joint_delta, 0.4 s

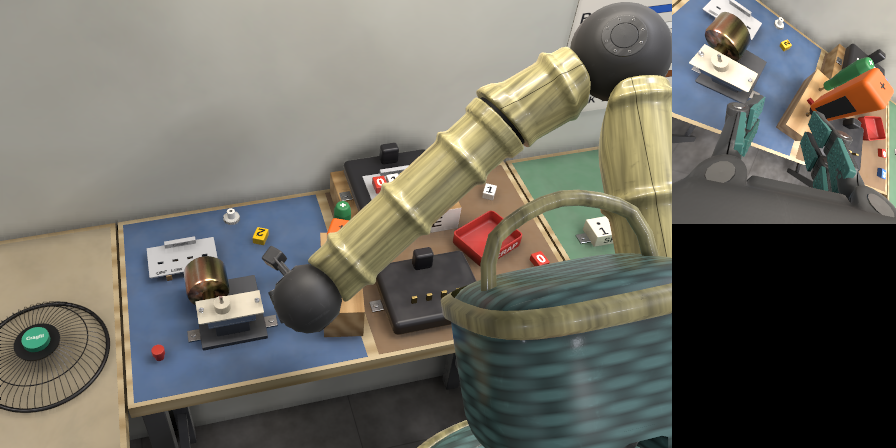R joints 126 13 64 130 74 79 110, 587 68 1023, 63 -14 -76, 5 -97 22, 59. Torso joints 617. Camera -137 248 1950, 66 -21 -72, -29 -96 1

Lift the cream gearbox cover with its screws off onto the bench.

R483514508460530421296496
